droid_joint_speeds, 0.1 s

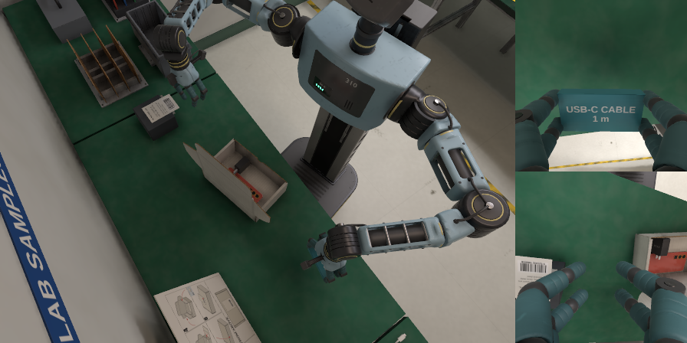R joints 65 92 -55 119 105 -94 -61, 371 -357 212, 0 18 -98, 1 98 18, 33, tips 19 -24 131, 19 24 131, -19 24 131, -19 -24 131. L joints 100 60 -106 103 -87 82 -72, 478 276 132, 1 0 -100, -41 -91 -1, 86, tips 19 51 131, 19 -51 132, -19 -51 132, -19 51 132. Torso joints 683. Base. Camera 734 222 1102, -31 -25 -91, -67 74 2

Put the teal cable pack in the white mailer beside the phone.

[0.00, 0.00, 0.00, 0.00, 0.00, 0.00, 0.00, 0.71, 0.000, 0.000, 0.000, 0.000, 0.000, 0.000, 0.000, 0.000, 0.000, 0.000, 0.000, 0.000, -0.01, -0.15, 0.07, 0.60, -0.05, 0.00, 0.98, 0.36, 0.000, 0.000, 0.000, 0.000, 0.000, 0.000, 0.000, 0.000, 0.000, 0.000, 0.000, 0.000, 0.000, 0.000, 0.000, 0.00]
